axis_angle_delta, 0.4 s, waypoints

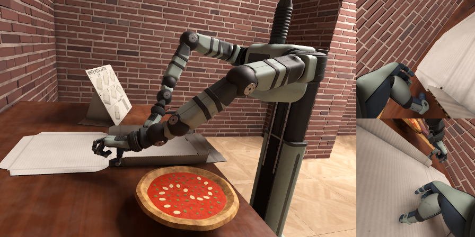R 543 -47 815, -1 0 -100, 71 70 -1, 42, tips 12 3 106, 12 79 106, 5 36 59, -9 34 52. L 743 162 843, 46 -15 -87, -83 26 -48, 32, tips 12 -9 91, 13 -70 91, 5 -37 63, -9 -34 55. Base. Camera 746 878 1207, -30 -91 -29, -95 29 10

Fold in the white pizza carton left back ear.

right position: -0.4 -0.4 -1.1; rotation: -0.49 0.78 0.39 0.5; gripper: 4.8; thumb: 0.0 -0.5 -0.1; index: 0.0 0.3 0.0; middle: 0.0 0.0 0.0; ring: 0.0 0.0 0.2
left position: 0.6 -4.3 -0.4; rotation: 0.16 0.08 -0.98 3.8; gripper: 3.1; thumb: 0.0 0.0 0.0; index: 0.0 0.0 0.0; middle: 0.0 0.0 0.0; ring: 0.0 0.0 0.0
base: 0.0 0.0 0.0
